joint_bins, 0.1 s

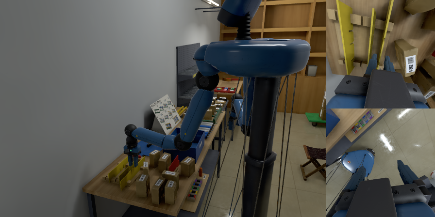R joints 42 -12 130 0 -113 -43, 285 -403 1017, 6 -5 -100, 0 -100 5, 94. L joints 25 13 88 0 -101 -89, 475 402 942, 0 0 -100, -90 -44 0, 24. Torso joints 824. Base. Camera -623 1128 1700, 71 -64 -30, -67 -74 -2

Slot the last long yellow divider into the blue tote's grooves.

128 128 128 128 128 128 255 128 128 123 128 133 128 64 128 128 128 128
